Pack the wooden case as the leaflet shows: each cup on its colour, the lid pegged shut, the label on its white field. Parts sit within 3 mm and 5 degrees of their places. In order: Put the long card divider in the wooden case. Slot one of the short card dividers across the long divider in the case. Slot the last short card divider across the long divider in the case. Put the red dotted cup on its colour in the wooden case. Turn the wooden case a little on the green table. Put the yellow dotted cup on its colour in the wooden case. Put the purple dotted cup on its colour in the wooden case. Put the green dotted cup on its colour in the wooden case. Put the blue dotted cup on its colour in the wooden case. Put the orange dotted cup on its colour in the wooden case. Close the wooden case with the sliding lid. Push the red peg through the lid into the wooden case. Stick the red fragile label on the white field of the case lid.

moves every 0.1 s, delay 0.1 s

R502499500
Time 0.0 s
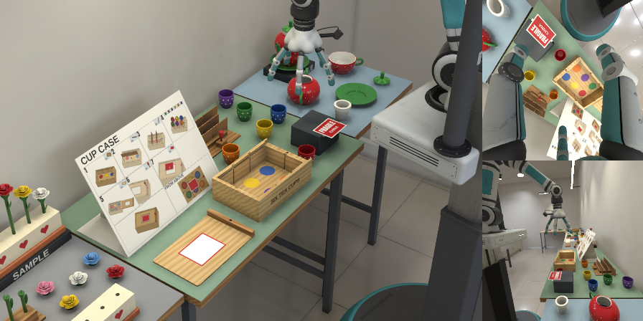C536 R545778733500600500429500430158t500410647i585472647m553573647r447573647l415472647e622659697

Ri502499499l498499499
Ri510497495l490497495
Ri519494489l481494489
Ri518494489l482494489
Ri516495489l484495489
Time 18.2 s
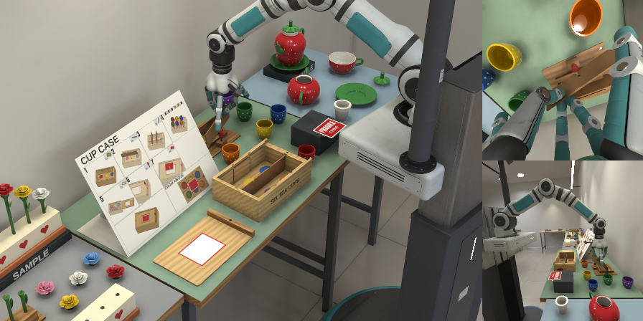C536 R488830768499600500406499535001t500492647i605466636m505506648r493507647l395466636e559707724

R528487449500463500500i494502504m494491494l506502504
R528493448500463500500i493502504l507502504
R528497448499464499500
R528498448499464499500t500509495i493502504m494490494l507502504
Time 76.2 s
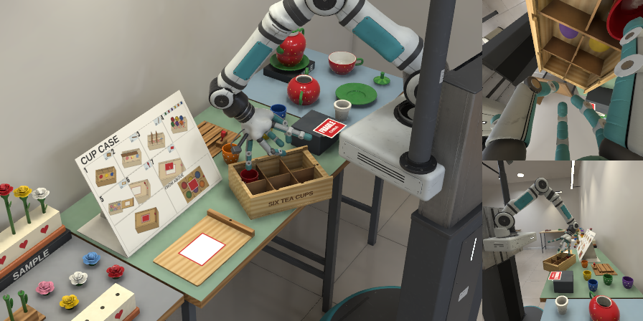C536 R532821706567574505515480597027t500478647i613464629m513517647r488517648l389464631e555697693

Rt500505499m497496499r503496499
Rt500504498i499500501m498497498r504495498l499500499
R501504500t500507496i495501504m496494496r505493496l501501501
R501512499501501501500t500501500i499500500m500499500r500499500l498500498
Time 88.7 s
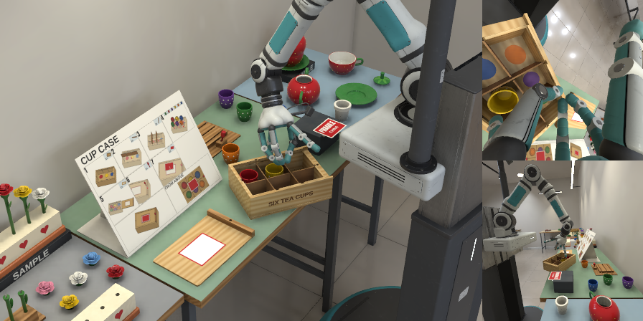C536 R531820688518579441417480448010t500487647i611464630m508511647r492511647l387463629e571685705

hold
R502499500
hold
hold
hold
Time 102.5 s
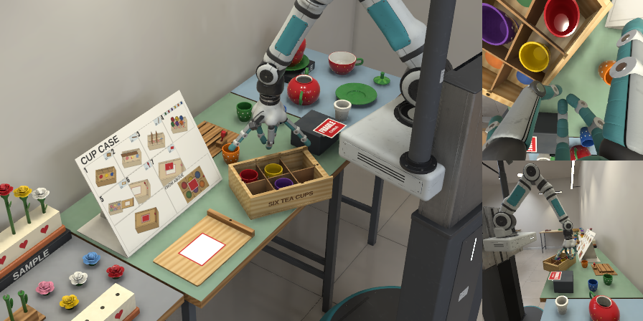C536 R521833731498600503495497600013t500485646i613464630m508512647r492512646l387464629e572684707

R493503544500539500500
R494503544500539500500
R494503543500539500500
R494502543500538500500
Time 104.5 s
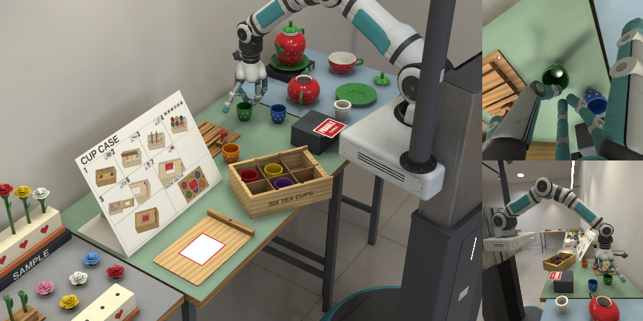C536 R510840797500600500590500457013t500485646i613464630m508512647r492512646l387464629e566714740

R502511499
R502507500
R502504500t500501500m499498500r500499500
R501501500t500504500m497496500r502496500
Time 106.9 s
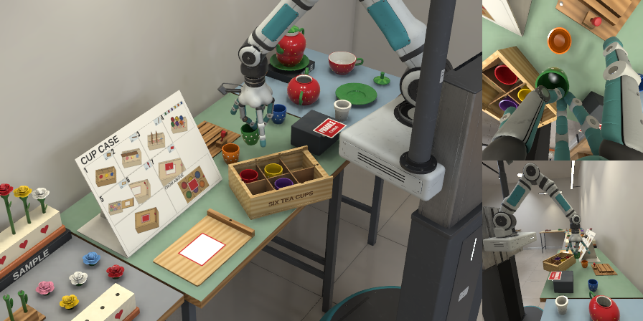C536 R514822733505600504587494550000t500492646i594469643m506505649r494506647l407469643e573683705

R505495438500476499500i499500500
R505498438500476499500i498501501
R505504438500476499500
R505511443500477499500
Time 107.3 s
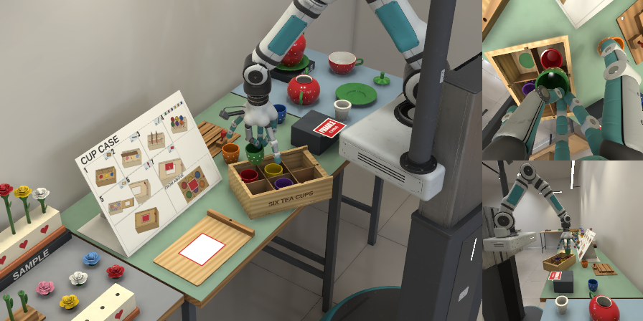C536 R516821707504600507563492577000t500492646i592470644m506505649r494506647l410471645e576679692

R504517459500481499500
R503519477500487499500
R502512492499494500500
hold
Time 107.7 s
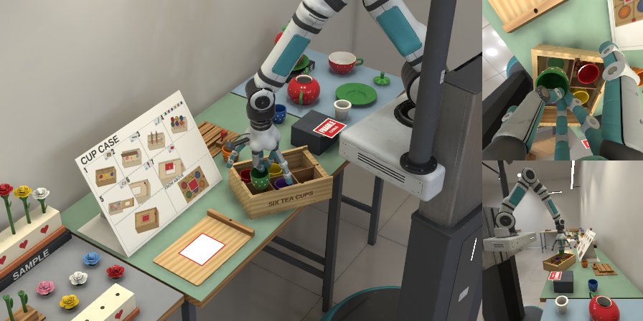C536 R517827689504599509539490591000t500492646i590471645m506505649r494506647l410471645e573681684

R501499501
Rm489489491
hold
R499499501500500501500
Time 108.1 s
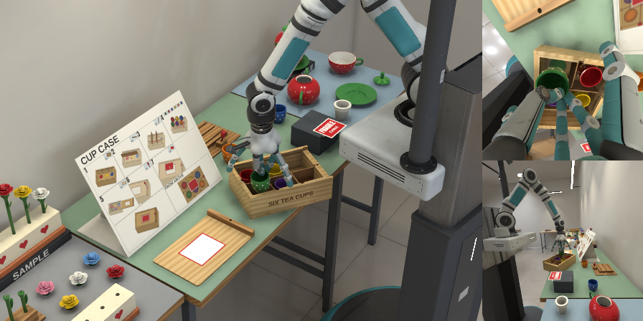C536 R517829688504600508538491592000t500492646i590471645m506505649r494506647l410471645e572681684

R498501501501500502500
R499508501
R501515500
R501519500
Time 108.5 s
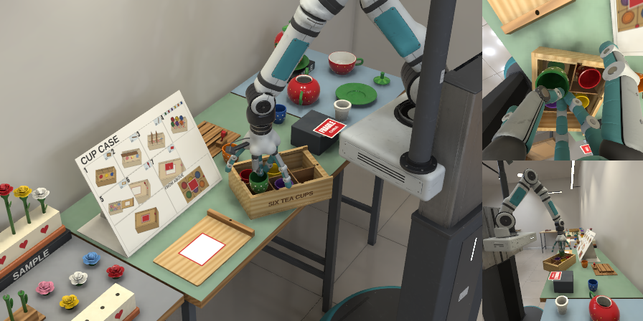C536 R516830688502600509538491592000t500492646i590471645m506505649r494506647l410471645e571682683

R501520500
R501518501
R501514501
R502510500
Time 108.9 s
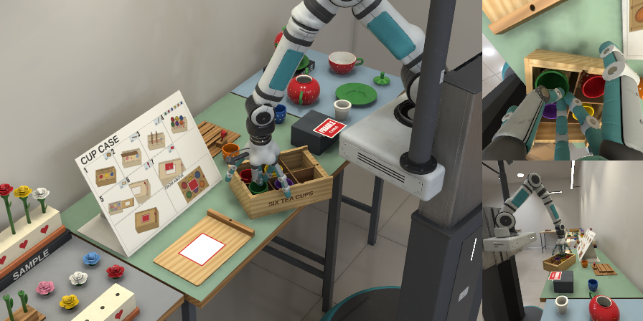C536 R516839689502600509538491592000t500492646i590471645m506505649r494506647l410471645e564687683

R502507500t500507496m491491494r507494495
R501504500t500502499m497497498r502498499
R501502500t500499500m500500499r500501500
Rm501501498
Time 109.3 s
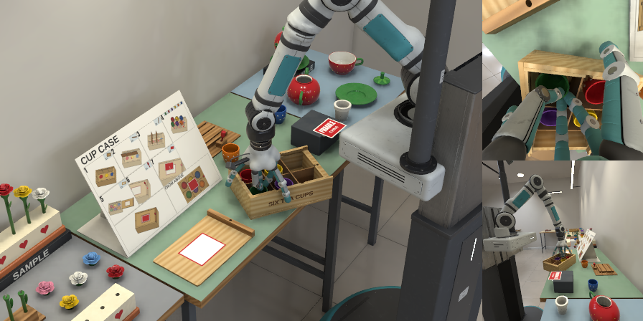C536 R516842689502600509538491592001t500491646i590471645m506506650r494506647l410471645e562689683

Rr500500499
R501499501t500499500m500501499r499500500
R502497502t500497499m501502499r498502499
R502495503t500496500r498503500
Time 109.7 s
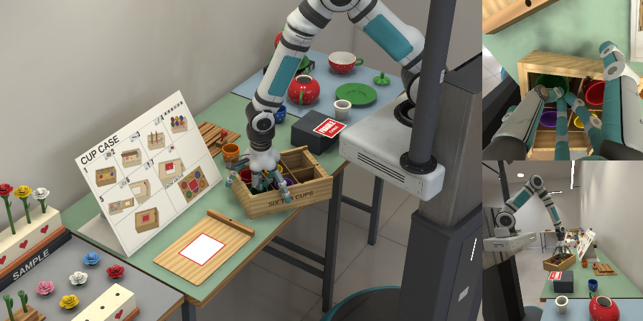C536 R516843689502600509538491592005t500490647i590471645m508507648r493507648l410471645e562689683

R503495502t500497500i505498497m501503499l495498497
R502496501t500500501i507498497m501503500l493498497
Rt500501500i507498496l493498496
Ri512496493m500501500r501500499l489496493
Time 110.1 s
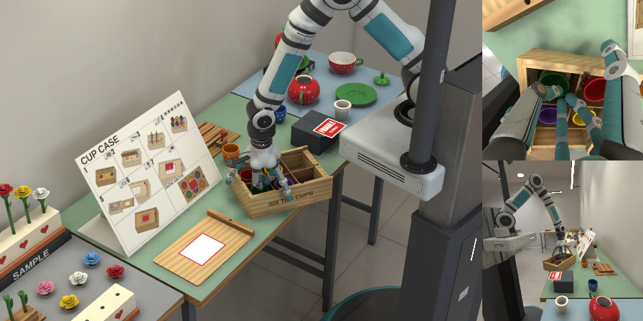C536 R517841690502600509538491592010t500487646i593470643m508510647r491510647l407470643e563688684

Ri511496492l488496492
Ri511496492m499500499l488496491
R502495500i505498496r501500500l491497492
R502490500i505498496
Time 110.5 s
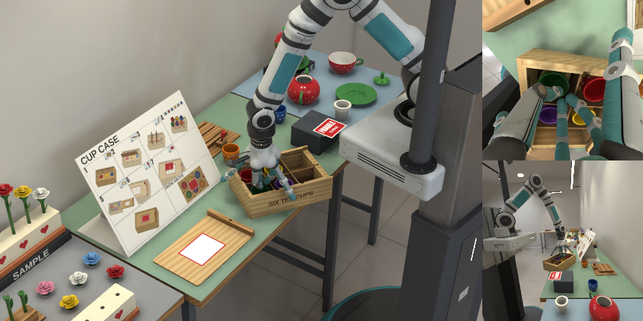C536 R517841690502600509538491592010t500488646i605466636m508510647r492510647l393465634e563688684

R501483500i504499497l493498494
R501479500i504499496
R501478500i504499496l494498494
R501481500l497499497
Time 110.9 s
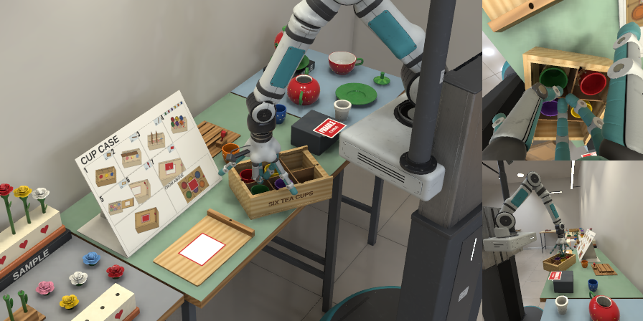C536 R517835690502600509538491592009t500488646i610464632m508510646r492510647l389464631e567685684

R501488500
hold
hold
hold
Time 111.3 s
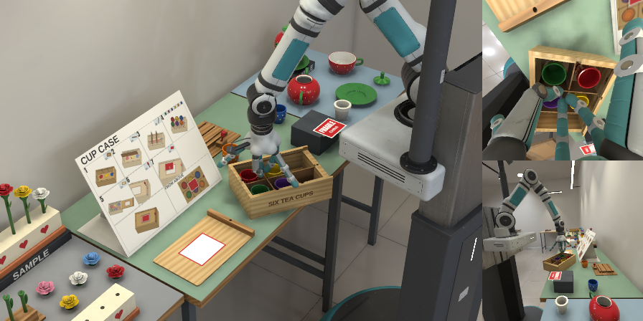C536 R517830690502600509538491592009t500488646i613464629m508510646r492510647l389464631e571682684

R501495501498508494500
R500491501496517487500
R500487500493524482500
R501486498491528480500
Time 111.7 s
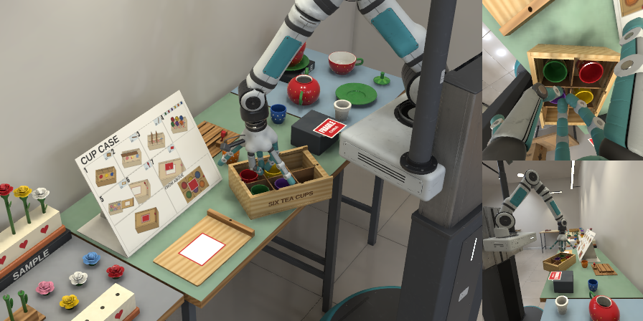C536 R517828689515599504551488585009t500488646i613464629m508510646r492510647l389464631e569683685

R503486497488530480500
R505487496485530481500
R507490494483530483500
R508494492482529485500
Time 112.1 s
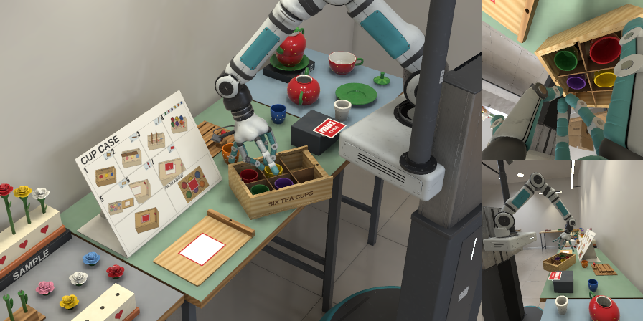C536 R519822687538589474579483558009t500488646i613464629m508510646r492510647l389464631e562689692

R508498492485523488500
R506499494489516493500
R504499496494509497500
hold
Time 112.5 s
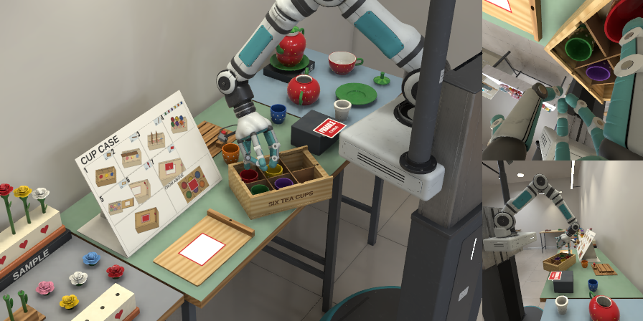C536 R521821683538575446591479536009t500488646i613464629m508510646r492510647l389464631e559694700

R501500500
hold
R501501500
R502507500
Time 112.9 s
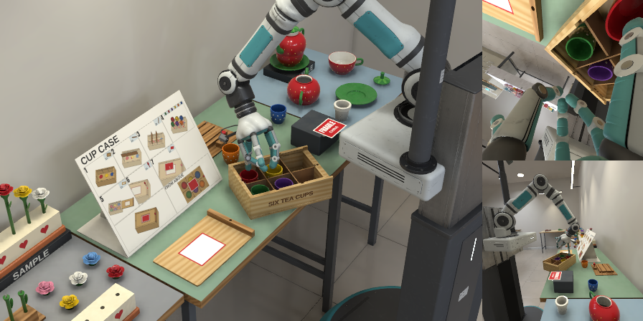C536 R521821683538574445591479535009t500488646i613464629m508510646r492510647l389464631e559695701

R502515500500499500500
R502520500
R503522498
R504519496
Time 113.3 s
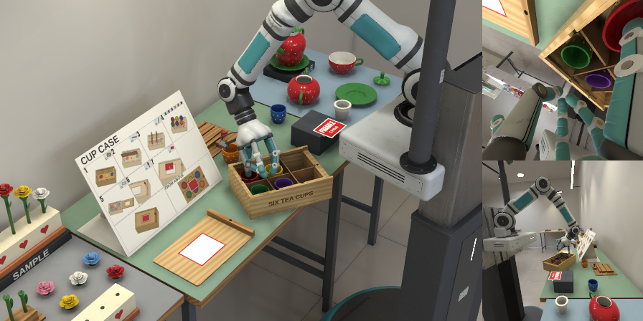C536 R521828683539574445591479536009t500488646i613464629m508510646r492510647l389464631e556698702

R505514496
R505507496
R504502496
R504499496
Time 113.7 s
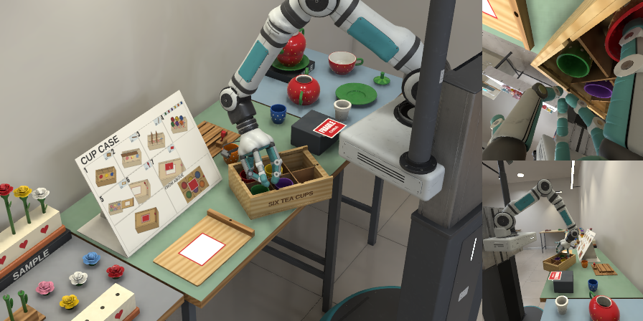C536 R523833681539574445591479536009t500488646i613464629m508510646r492510647l389464631e553702702

R504499496
R503499497
hold
R499498503
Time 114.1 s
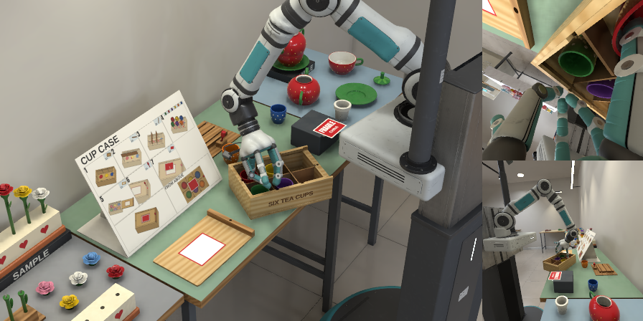C536 R523834680539574446591479536009t500488646i613463629m508510646r492510647l389464631e553701701

R498496506
R498489506
R498481504
R499470503
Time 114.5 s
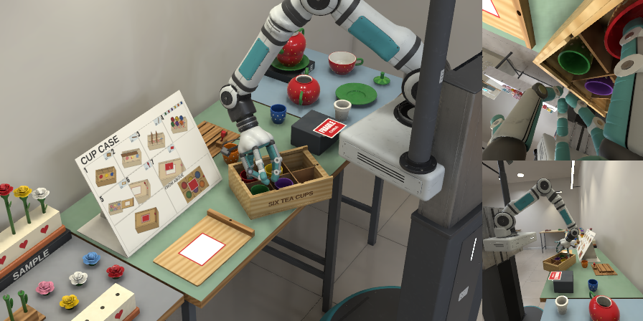C536 R522831682538574445591479536009t500488646i613463629m508510646r492510647l389464631e554700702

R500465502
R501475501
hold
R501499500499500500500
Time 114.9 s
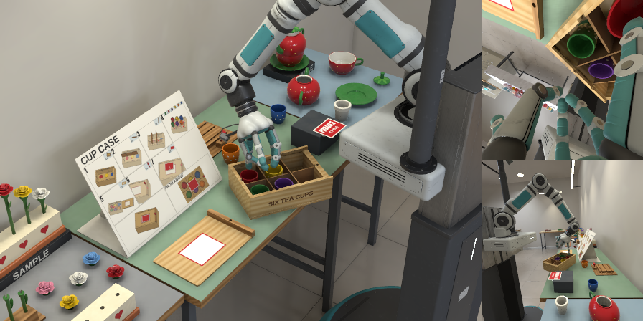C536 R522820683538575446591479536009t500488646i613463629m508510646r492510647l389464631e560693701

hold
hold
hold
hold
R499491508501493501500t500497500m501502500r499502500
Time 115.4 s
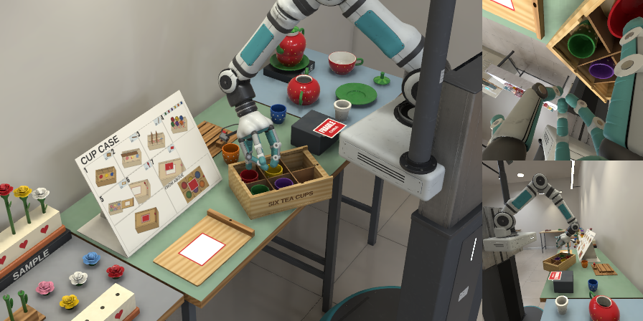C536 R521820683538574445591480536009t500488646i613463629m508510646r492510647l389464631e560694701

R495485516502485502500
R492487524503475503500
R491495530504466504500
R489500533504461505500
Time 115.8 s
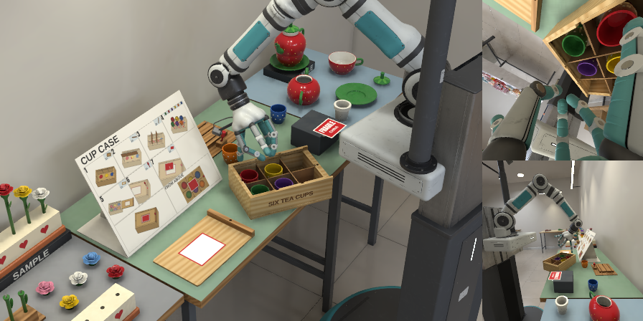C536 R519816691549577459579481558014t500485646i613463629m509512646r491512647l389464631e559694700

R489503533504460506500
R491504533503460507500
R492504533501461507500
R492504533500461507500
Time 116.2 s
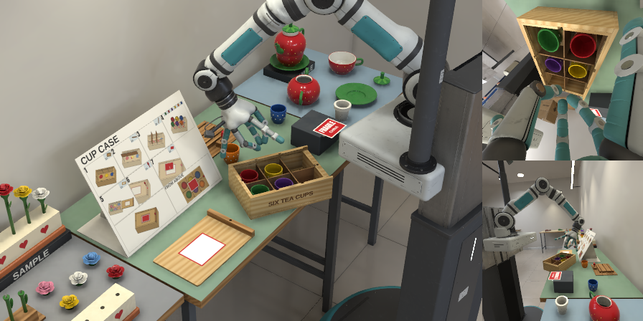C536 R514817706555583494536483592014t500485646i613463629m509512646r491512647l389464631e555697697

R491505533500460507500
R491505533499460507500l498499498
R492504533498460507500
R495504535496460507500
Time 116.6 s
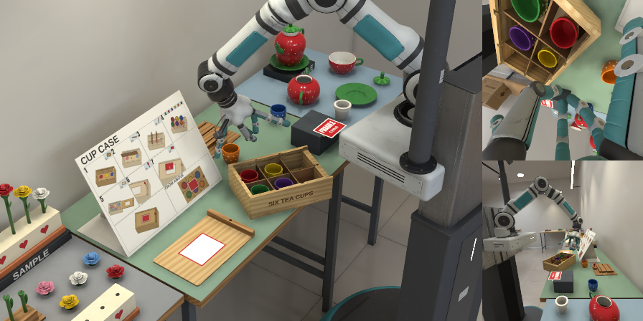C536 R510820721542588521481486597014t500485646i613463629m509512646r491512647l388464630e557696695

R497505535496461506500l500500499
R501505536495461505500
R503505535495461504500
R507504536494461503500l496499497
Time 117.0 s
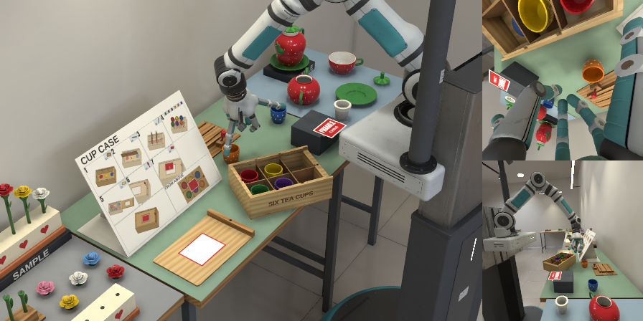C536 R507823736519593532432489572014t500485646i613463629m509512646r491512647l390464632e562690698

R510505535494461502500l496499496
R513504531494464502500
R514503527494468501500l499499499
R513502525495471500500
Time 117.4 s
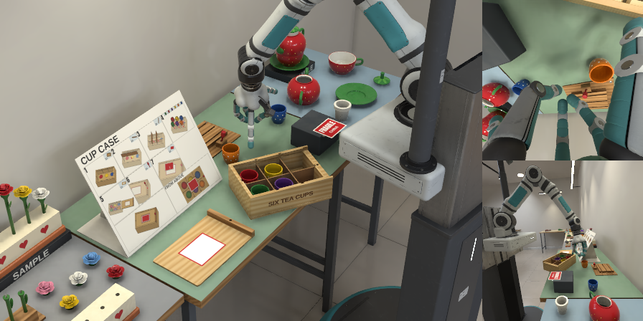C536 R511825750499596528404491527014t500485646i613463629m509512646r491512647l387464629e570686706

R513503523496473499500
R513503521496475499500
R512502521496475498500
R512502521497475498500
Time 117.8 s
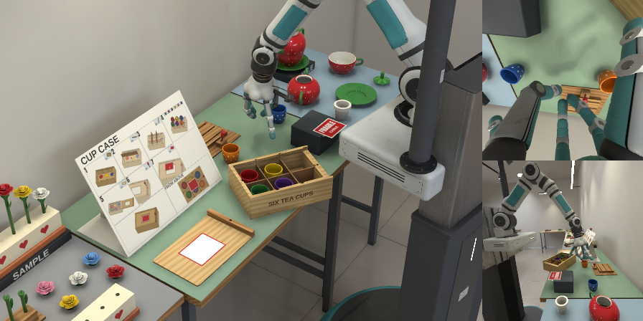C536 R515827760491598520401493490014t500485646i613463629m509512646r491512647l387463629e574685713

R513503521497474498500
R514503521497474497500
R514503523497472496500
R514503526497469496500
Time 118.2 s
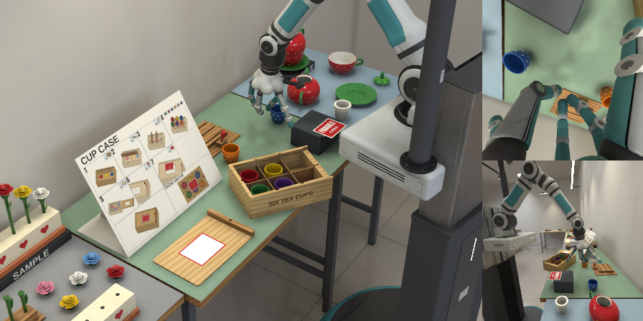C536 R520828769489599511411496454014t500485646i613463629m509512646r491512647l387463629e577687720

R516505528496466495500
R517506530497463494500
R517508531498461494500
R517511530499461494500
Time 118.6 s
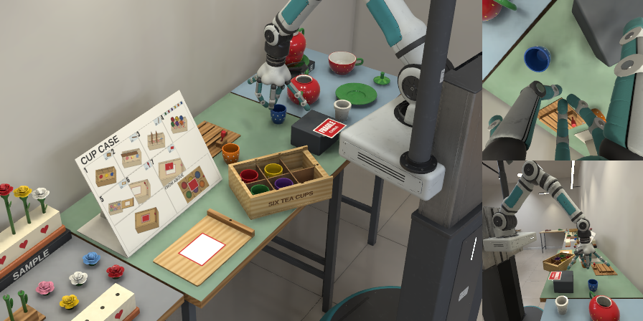C536 R526831781494600502445498417014t500485646i613463629m509512646r491512647l387463629e578692729

R514515524500468495500
R510517516500480497500
R506513508501491498500
hold
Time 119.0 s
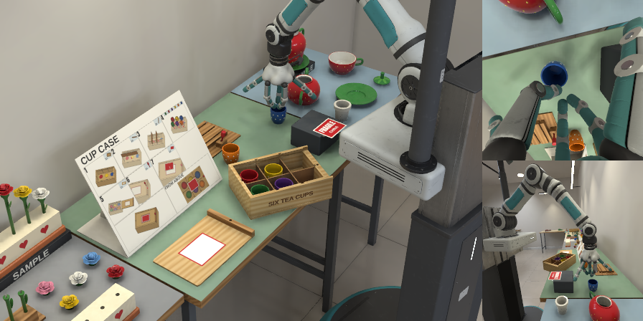C536 R531837790500600499481499402014t500485646i613463629m509512646r491512647l387463629e577699737

hold
hold
hold
R500507500
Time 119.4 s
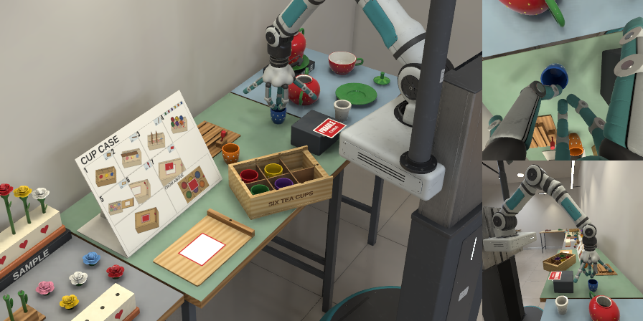C536 R532838790500600500482500402014t500485646i613463629m509512646r491512647l387463629e577700737

R499514499
R499516499499500501500
R499512499
R501508499
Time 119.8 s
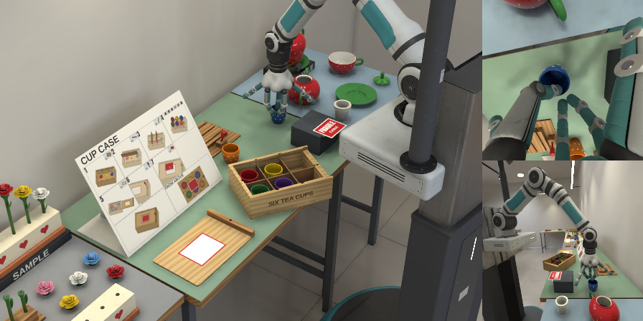C536 R531844790500600499482499402014t500485646i613463629m509512646r491512647l387463629e575703739

R501504499t500501500m499499500r501498500
R501502500t500504500m497496500r503496500
R501501500r503496500
Rt500504500m497496500r504495499
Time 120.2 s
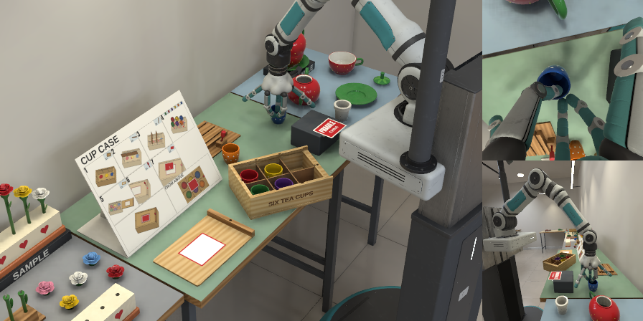C536 R531846790500600499482499402010t500487646i613463629m508511647r493510647l387463629e574705740

Rt500504500m497495500r504494501
Rt500504500m496495500r505494501
Rt500505500m495494501r505495501
R501497499t500503498i499500501m496496498r505496496
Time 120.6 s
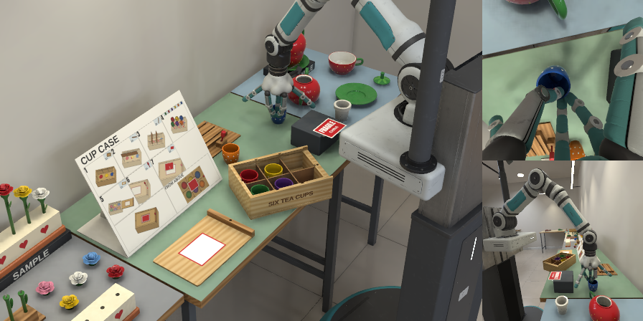C536 R531846790500600499482499402003t500491647i613463629m507507649r494506650l387463629e574705740

R501485495500501500500t500506495i496501504m494494493r507493492l503501502
R500471487500502500500t500510492i494502505m492492490r509490490l506502506
R497465471499503500500i494502505
R496468455498504500500t500510494i494502505m492492493r509489494l506502505
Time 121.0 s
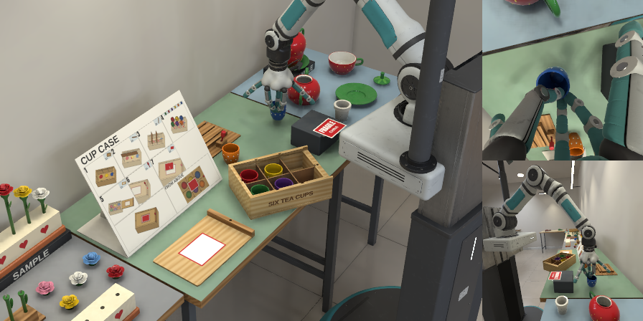C536 R530838786499600500480499402000t500491646i609465633m506506647r495505648l391464632e576700737

R495475445498504500500i494502505m493492494r508489495l506502505
R496481442498504501500i494502505l506502505
R499485441498504501500i494502504l506502504
R503485441498504500500i494502504r507489493l505502504
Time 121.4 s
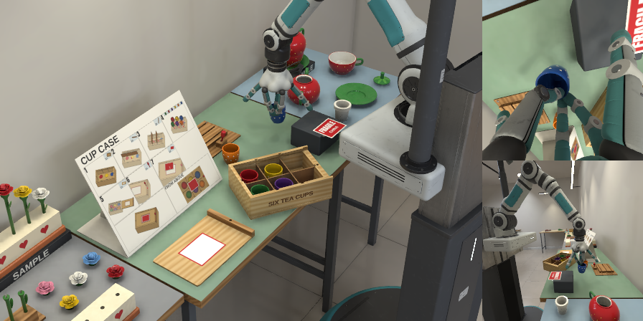C536 R528828763499600497474497403000t500491646i602467638m505505646r496505650l397466638e578688724

R508485441497504500500
R512486442497504501500i494502503m495492495l503501502
R517486444498504501500l500501500
R521488444498504501500
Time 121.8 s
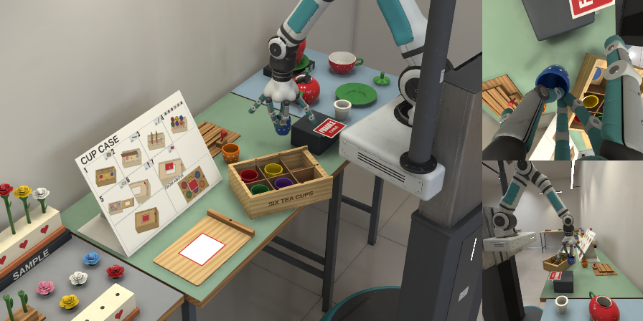C536 R532823738498600495468494405000t500491646i595469642m505505646r496505649l402468641e583679710

R523497445498504500500i495501502r506489493l501500500
R522507449497504500500
R515516466498503500500l503500502
R508520484498502501500i498501501m496492495l504501502
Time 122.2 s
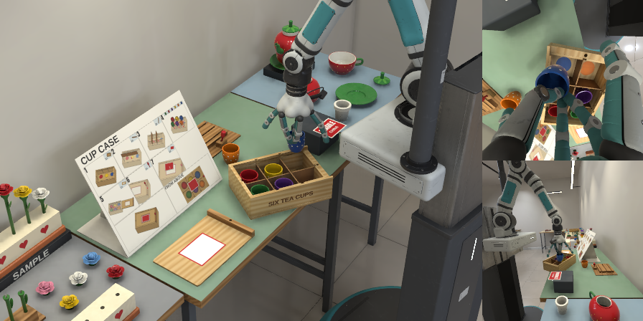C536 R541823715497600493463492407000t500491646i590470644m505505646r496504649l403469642e590673699

R504514495
R502504499499501500500r506488493l501500500
R501499500r505488493l502501501
hold
